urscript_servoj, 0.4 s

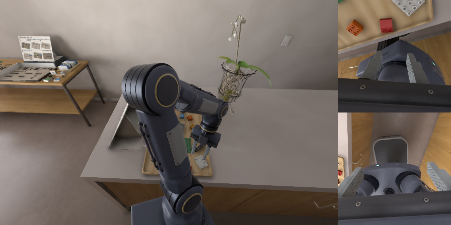R joints -41 18 1 59 -17 115 36, 368 -78 446, 0 0 -100, 0 -100 0, 110. L joints 15 -9 -17 125 -13 77 21, 187 327 146, -28 -30 -91, 72 -69 0, 42. Torso joints 580. Base. Head 76 44. Camera -9 80 678, 17 70 -70, 97 -24 0
servoj([-0.7146, 0.3189, 0.0157, 1.0348, -0.2908, 2.0111, 0.6352]) # right
rq_move(0) # right
servoj([0.2684, -0.1544, -0.3049, 2.1767, -0.2326, 1.3441, 0.3718]) # left
rq_move(159) # left
set_torso([0.580])
set_base([0.000, 0.000, 0.0000])
set_head([1.3260, 0.7689])

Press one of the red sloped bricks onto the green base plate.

servoj([-0.7148, 0.3183, 0.0158, 1.0358, -0.2912, 2.0106, 0.6353]) # right
servoj([0.3983, 0.0459, -0.4687, 2.2931, -0.1483, 1.0591, 0.2634]) # left
set_base([0.000, 0.000, 0.0006])
